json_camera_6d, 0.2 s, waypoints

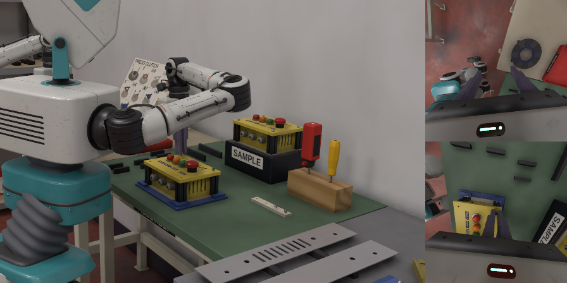R -99 26 1708, 2 98 19, 80 -14 58, 8. L -523 -84 1802, -3 96 27, 50 -22 84, 84. Base. Camera 598, 3 -96 -27
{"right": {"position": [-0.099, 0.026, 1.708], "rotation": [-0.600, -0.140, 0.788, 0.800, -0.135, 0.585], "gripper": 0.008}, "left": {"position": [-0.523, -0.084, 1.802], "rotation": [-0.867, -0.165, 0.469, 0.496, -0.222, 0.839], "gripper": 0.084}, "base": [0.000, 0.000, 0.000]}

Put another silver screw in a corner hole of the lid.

{"right": {"position": [-0.100, 0.028, 1.709], "rotation": [-0.600, -0.139, 0.788, 0.800, -0.136, 0.585], "gripper": 0.000}, "left": {"position": [-0.523, -0.084, 1.802], "rotation": [-0.867, -0.165, 0.470, 0.497, -0.222, 0.839], "gripper": 0.084}, "base": [0.000, 0.000, 0.000]}
